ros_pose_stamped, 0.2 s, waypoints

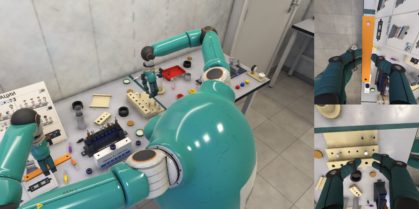R 389 -294 122, -8 3 -100, -93 35 8, 25, tips 0 -21 145, 12 21 147, -12 20 147. L 402 323 194, 0 0 -100, 94 -34 0, 17, tips 0 18 145, 12 -16 146, -12 -16 146. Base. Camera -146 509 924, 38 -63 -67, -84 -55 4
right_pose: {position: {x: 0.3889, y: -0.2943, z: 0.1223}, orientation: {x: 0.571, y: -0.820, z: -0.032, w: 0.024}}
right_gripper: {position: 0.0248}
right_thumb: {thumb_x: 0.0000, thumb_y: -0.0214, thumb_z: 0.1453}
right_index: {index_x: 0.0115, index_y: 0.0211, index_z: 0.1470}
right_middle: {middle_x: -0.0115, middle_y: 0.0201, middle_z: 0.1468}
left_pose: {position: {x: 0.4019, y: 0.3233, z: 0.1939}, orientation: {x: -0.818, y: -0.575, z: 0.000, w: 0.003}}
left_gripper: {position: 0.0165}
left_thumb: {thumb_x: 0.0000, thumb_y: 0.0175, thumb_z: 0.1451}
left_index: {index_x: 0.0115, index_y: -0.0163, index_z: 0.1463}
left_middle: {middle_x: -0.0115, middle_y: -0.0159, middle_z: 0.1462}
base: {forward: 0.0000, left: 0.0000, turn_left: 0.000}

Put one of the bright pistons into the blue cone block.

right_pose: {position: {x: 0.3891, y: -0.2941, z: 0.1156}, orientation: {x: 0.571, y: -0.820, z: -0.033, w: 0.023}}
right_gripper: {position: 0.0263}
right_thumb: {thumb_x: 0.0000, thumb_y: -0.0212, thumb_z: 0.1453}
right_index: {index_x: 0.0115, index_y: 0.0210, index_z: 0.1470}
right_middle: {middle_x: -0.0115, middle_y: 0.0202, middle_z: 0.1468}
left_pose: {position: {x: 0.4017, y: 0.3225, z: 0.1943}, orientation: {x: -0.815, y: -0.579, z: -0.003, w: 0.006}}
left_gripper: {position: 0.0022}
left_thumb: {thumb_x: 0.0000, thumb_y: 0.0019, thumb_z: 0.1386}
left_index: {index_x: 0.0115, index_y: -0.0052, index_z: 0.1416}
left_middle: {middle_x: -0.0115, middle_y: -0.0023, middle_z: 0.1405}
base: {forward: 0.0002, left: -0.0002, turn_left: 0.001}
